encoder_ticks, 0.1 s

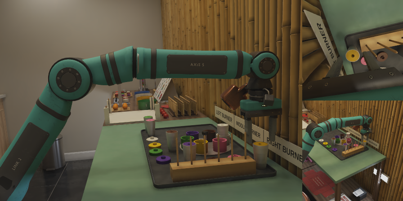R joints -16 31 63 0 85 -94, 924 249 903, 0 0 -100, -94 -34 0, 63. Base. Camera 806 -617 1168, -25 96 -15, 97 24 -6
1865,2399,2769,2047,3019,979,63,0,0,2048

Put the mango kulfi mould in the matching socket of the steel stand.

1864,2400,2798,2048,2989,979,63,0,0,2048
